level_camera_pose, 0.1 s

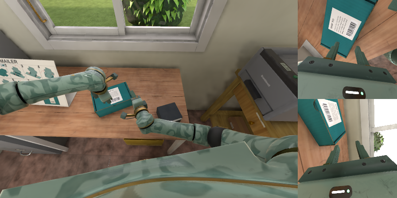R -92 529 369, -39 26 88, -10 -96 24, 50. L -233 514 353, -12 96 26, 54 28 -79, 50. Base. Head -10 56. Camera 672, 0 83 55, 100 0 0
R477632342461526588490404524050 L442628338488596526554528421050 B500500500 E500500

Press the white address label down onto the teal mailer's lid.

L439624336488596525554527421050
